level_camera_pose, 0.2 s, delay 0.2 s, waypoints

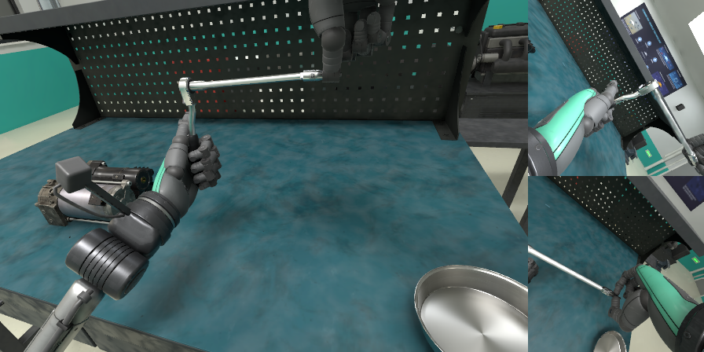R 72 81 324, 0 100 -1, 32 1 95, 0, tips 18 37 106, 20 53 108, 6 44 70, -10 40 62, -21 39 57. L -64 161 383, 90 -20 40, 41 4 -91, 0, tips 54 -100 78, 23 -41 58, 5 -39 53, -12 -38 49, -29 -41 49. Head 19 13. Camera 1158, -5 51 86, 99 10 0
R518520331500600499532501595000t500500500i500500500m500500500r500500500l500500500 L484540346590480540541504409000t500500500i500500500m500500500r500500500l500500500 E500500

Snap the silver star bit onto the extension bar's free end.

R518520331500600499531501595000t501506497i500493496m500500496r500500497l500500497 L484540346589479539541504409000i500498499m500498501r500498499
